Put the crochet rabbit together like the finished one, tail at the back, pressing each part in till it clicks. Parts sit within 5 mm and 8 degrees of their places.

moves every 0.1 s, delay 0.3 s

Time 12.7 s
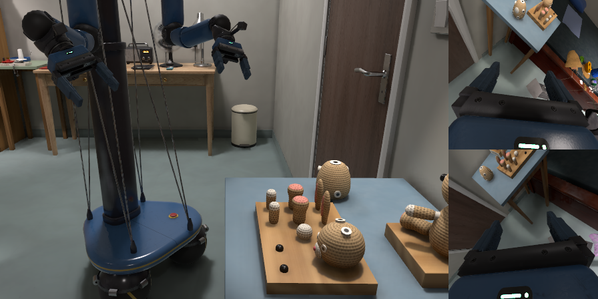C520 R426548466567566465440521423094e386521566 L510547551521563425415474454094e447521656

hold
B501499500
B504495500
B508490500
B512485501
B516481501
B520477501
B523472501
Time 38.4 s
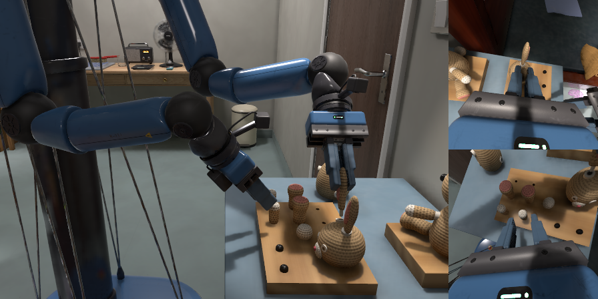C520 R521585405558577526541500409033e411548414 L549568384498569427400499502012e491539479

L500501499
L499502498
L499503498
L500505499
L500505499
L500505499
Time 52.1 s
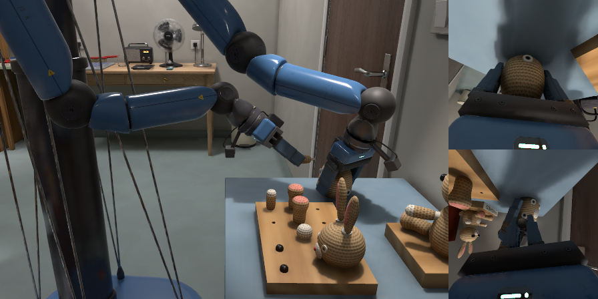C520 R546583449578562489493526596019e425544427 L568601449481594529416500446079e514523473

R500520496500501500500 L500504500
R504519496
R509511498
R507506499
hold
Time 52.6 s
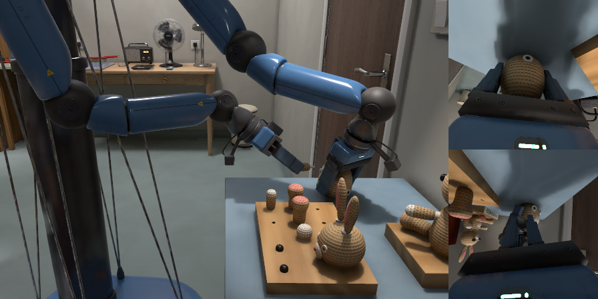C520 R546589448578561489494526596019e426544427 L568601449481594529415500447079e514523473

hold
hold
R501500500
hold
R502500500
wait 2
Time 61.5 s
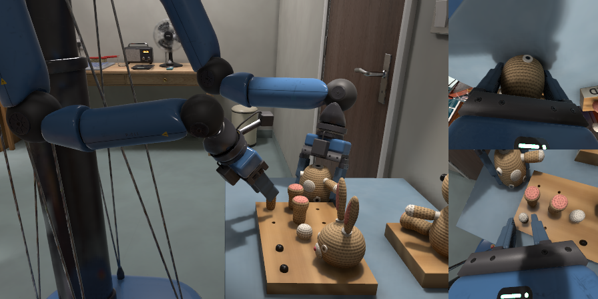C520 R525590421555578532550500414034e415547415 L555601442478594474576500435079e495540491

hold
R501500499500500500466
hold
hold
hold
hold
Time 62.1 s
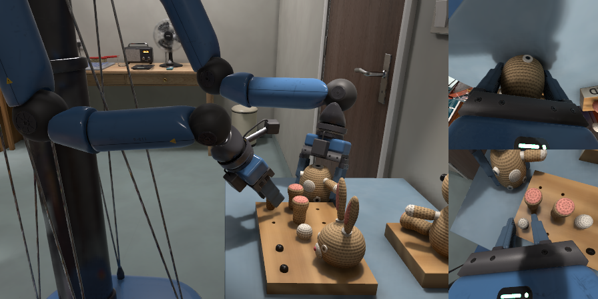C520 R527593422555577532550500414034e416547415 L555601442478594474576500435079e495540490

hold
hold
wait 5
R501491499
R501481500498499500500
R501477503491493498500
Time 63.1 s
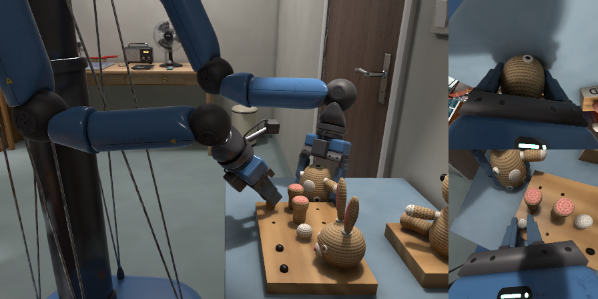C520 R527593422555577532550500414019e416547415 L555601442478594474576500435079e495540491

R502478506484486496500
R503482508478480495500
R503486508474477494500
R503490509473476494500
R503493509473475494500
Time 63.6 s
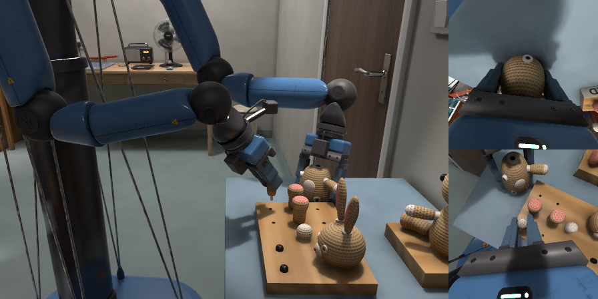C520 R527583423554580526562483423019e417547416 L555601442478594474576500435079e495540490

R503495510473475494500
R503496510474476495500
R503497510474475495500
R504499510473475495500
R504501510473475496500
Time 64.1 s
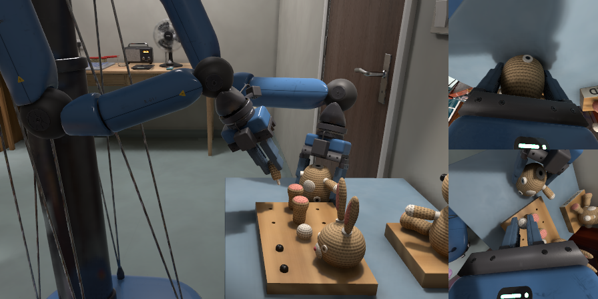C520 R528578429556583508582447478019e418546419 L555601442478594474576500435079e495540491

R504502510473475496500
R504503511473476496500
R503504512472476496500
R504505513472476497500
R505506513472476497500
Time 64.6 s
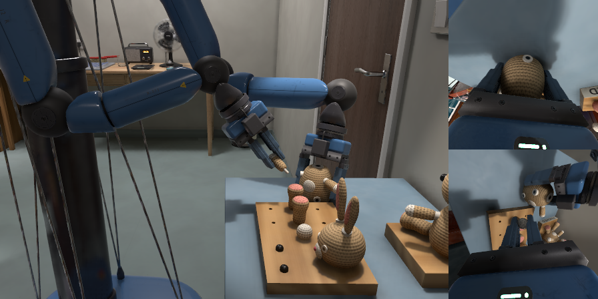C520 R530578434562578494571447546019e417547421 L555601442478594474576500435079e495540491

R505507515472477497500
R504508516474479497500
R504506514481485498500
R502503507491493499500
R502501502
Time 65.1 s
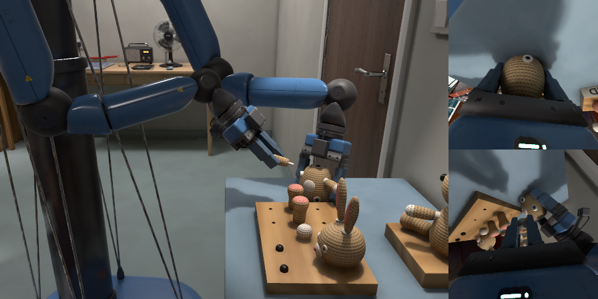C520 R532581442572568484537482591019e415547423 L555601442478594474576500435079e495540491

R501501500
hold
hold
R501508502504499499500
R501517504508497498500
R502520505511496496500 L499506500
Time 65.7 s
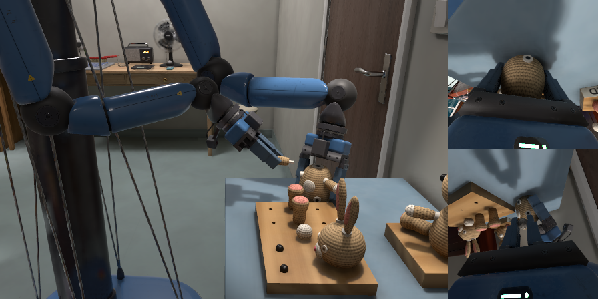C520 R532582445575564483527494596019e415547424 L555601442478594474576500435079e495540491

R504518505513496495500
R507512503510497497500
R509505500505499499500
R507501499
hold
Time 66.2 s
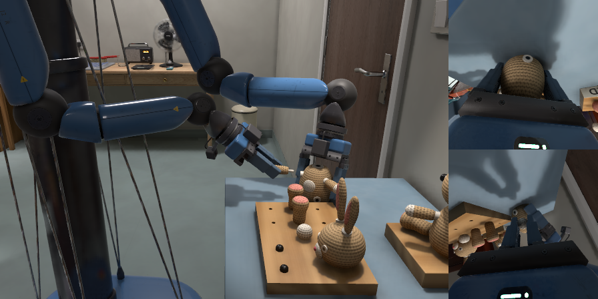C520 R533590447579561498521476595019e412547422 L555601442478594474576500435079e495540491

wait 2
R501501500
hold
R502501500
R504501500
R505501499
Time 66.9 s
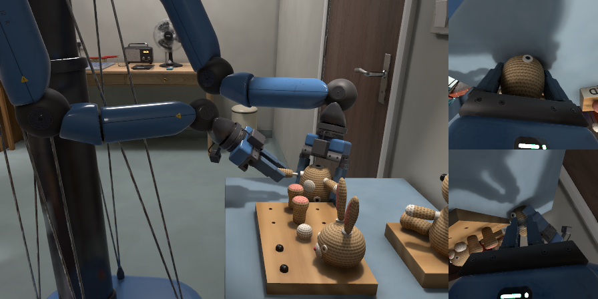C520 R535591447579561500521473594019e414547422 L555601442478594474576500435079e495540490

R506500499
R506500499
R506500499
R507501499
R507501499
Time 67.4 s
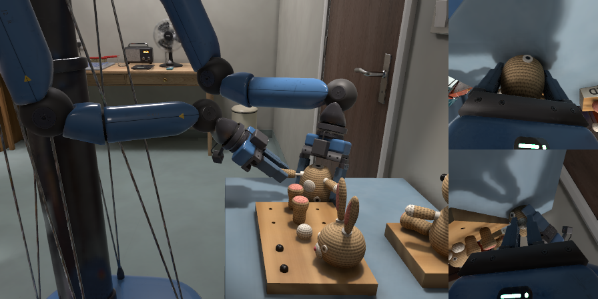C520 R537591447579561500521473594019e415547422 L555601442478594473576500435079e495540490

R506501499
R507501499 L499506500
R508501498
R510501498
R512501498
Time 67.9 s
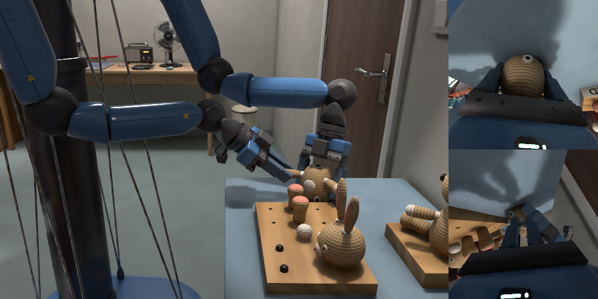C520 R539591446579561500521473594019e417546423 L555601442478594473576500436079e496540490

R512501498 L496506501500500501500
R513501498
R500501500500500500500 L501500500500500500500
hold
hold
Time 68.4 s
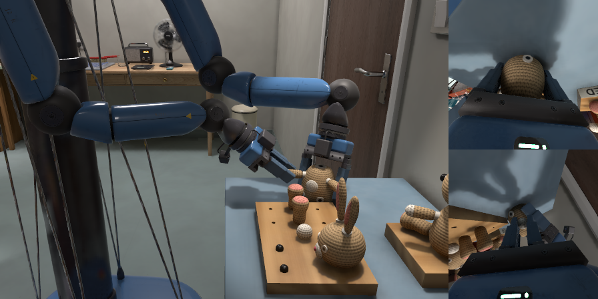C520 R541591446579562500520474594019e419546423 L556601442478594473577500436079e497539490

hold
hold
hold
R500501500500500500512
hold
